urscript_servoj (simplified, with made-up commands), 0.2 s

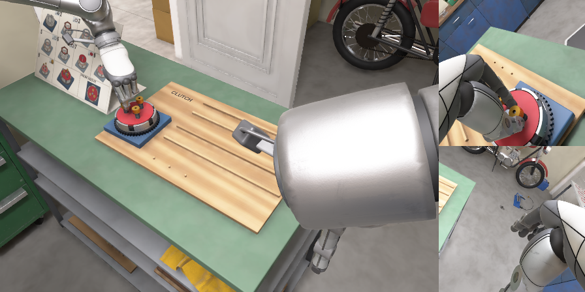R joints 82 93 -57 115 -93 75 -135, 536 -318 303, 0 0 -100, 100 0 0, 104, tips 9 -10 133, 25 112 135, 7 113 135, -11 113 131. L joints 81 82 -88 102 137 -61 -77, 558 341 93, 0 -1 -100, 14 99 0, 6, tips 16 -36 134, 16 -67 136, 7 -49 67, -11 -47 60. Torso joints 586. Camera 283 -392 659, 45 55 -71, 76 -65 -2
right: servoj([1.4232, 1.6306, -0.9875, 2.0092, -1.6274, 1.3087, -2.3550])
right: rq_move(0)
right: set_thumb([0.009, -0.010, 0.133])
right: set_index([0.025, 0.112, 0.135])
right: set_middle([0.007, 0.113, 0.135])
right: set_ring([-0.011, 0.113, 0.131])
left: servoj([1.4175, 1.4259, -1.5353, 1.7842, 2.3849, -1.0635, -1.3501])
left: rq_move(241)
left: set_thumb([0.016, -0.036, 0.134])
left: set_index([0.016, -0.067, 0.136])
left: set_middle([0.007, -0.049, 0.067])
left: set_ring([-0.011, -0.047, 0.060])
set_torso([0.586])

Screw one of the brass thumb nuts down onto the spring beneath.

right: servoj([1.4234, 1.6320, -0.9869, 2.0111, -1.6267, 1.3088, -2.3543])
left: servoj([1.4687, 1.4928, -1.6265, 1.8904, 2.3224, -0.8541, -1.0869])
left: set_index([0.016, -0.068, 0.136])
left: set_middle([0.007, -0.048, 0.068])
left: set_ring([-0.011, -0.046, 0.060])
